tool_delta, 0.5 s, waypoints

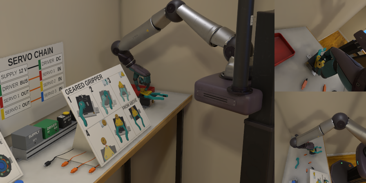R 23 566 1858, 0 100 0, 100 0 -9, 10, tips 16 29 124, 15 64 125, 6 43 68, -10 40 60, -21 40 55. Base. Camera 650, 0 30 95, 100 1 0

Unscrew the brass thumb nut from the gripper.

R500500499500500377490t499512497i501489497m500501495r500501497l500501497 B500500500
